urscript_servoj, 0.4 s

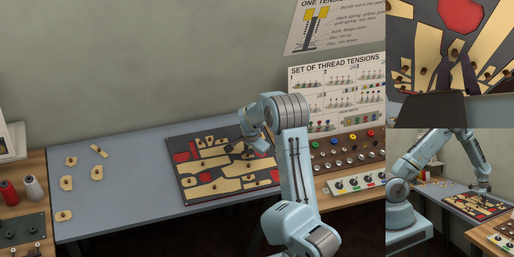R joints 4 44 -2 104 -16 32 53, 582 -74 52, 6 -10 -99, -87 -49 0, 16. Torso joints 540. Base. Camera -252 468 1343, 59 -23 -78, -30 -95 5
servoj([0.0765, 0.7664, -0.0425, 1.8191, -0.2862, 0.5649, 0.9278])
rq_move(197)
set_torso([0.540])
set_base([0.000, 0.000, 0.0000])

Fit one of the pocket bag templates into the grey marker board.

servoj([0.0724, 0.7664, -0.0444, 1.8185, -0.2869, 0.5664, 0.9307])
set_base([0.000, 0.007, -0.0001])
